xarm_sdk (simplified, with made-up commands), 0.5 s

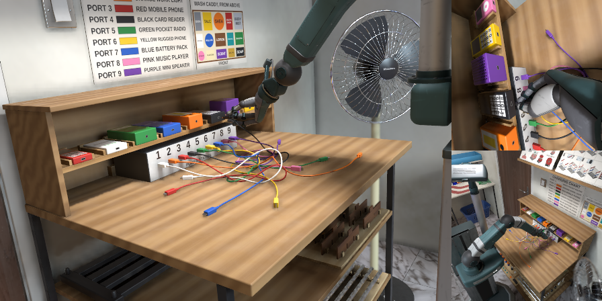R 59 757 910, -37 91 -18, 51 4 -86, 0, tips 17 39 124, 23 49 124, 6 56 126. Base. Camera -909 7 1117, 75 61 -25, 61 -79 -8
arm.set_servo_cartesian([58.7, 756.8, 910.0, -101.6, -28.6, 27.8])
arm.set_gripper_position(0)
arm.move_thumb(17.2, 39.3, 123.7)
arm.move_index(23.5, 49.2, 124.4)
arm.move_middle(6.0, 56.0, 125.9)
base.move(0.0, 0.0, 0.0)

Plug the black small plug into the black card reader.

arm.set_servo_cartesian([57.6, 768.3, 908.2, -101.6, -28.6, 27.8])
arm.move_thumb(16.3, 49.9, 119.7)
arm.move_index(22.5, 46.3, 123.2)
arm.move_middle(5.4, 47.7, 122.2)
base.move(0.3, 0.0, 0.0)
